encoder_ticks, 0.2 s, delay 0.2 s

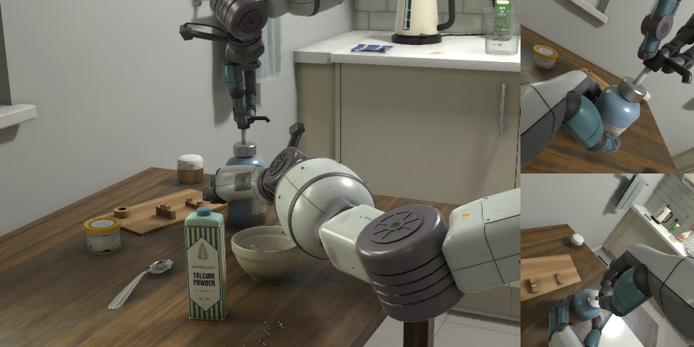R joints -4 132 26 94 90 -91 124, 735 -549 224, -3 -2 -100, -13 -99 2, 18, tips 22 39 153, 34 78 154, 9 77 155. L joints 103 -10 -85 70 25 -32 117, 735 -550 68, -11 -86 -49, -99 12 1, 72, tips 22 -12 153, 30 -104 155, 6 -106 155. Torso joints 290. Base. Camera 731 1072 585, -2 -96 -28, -100 2 -3
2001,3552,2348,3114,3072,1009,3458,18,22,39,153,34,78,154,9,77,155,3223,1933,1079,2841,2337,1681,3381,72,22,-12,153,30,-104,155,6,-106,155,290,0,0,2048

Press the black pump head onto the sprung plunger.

1998,3552,2348,3114,3072,1012,3459,2,24,71,140,32,64,148,8,59,146,3223,1933,1079,2840,2341,1682,3380,57,24,-44,149,28,-85,153,6,-94,152,290,0,0,2048
